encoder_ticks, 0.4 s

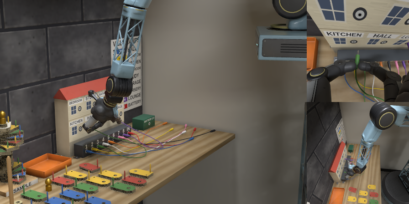R joints 2 73 2 95 48 -33 62, 830 -116 119, 52 -40 -76, -47 -87 14, 3, tips 0 -16 158, 30 126 155, 0 10 160, -30 126 155. Torso joints 826. Base. Camera 234 1792 709, 17 -96 -23, -98 -17 0
2074,2878,2073,3131,2599,1671,2750,3,0,-16,158,30,126,155,0,10,160,-30,126,155,826,0,0,2048

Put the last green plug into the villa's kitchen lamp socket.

2080,2894,2072,3100,2581,1684,2744,0,0,1,147,30,126,155,0,-17,140,-30,126,155,826,0,0,2048
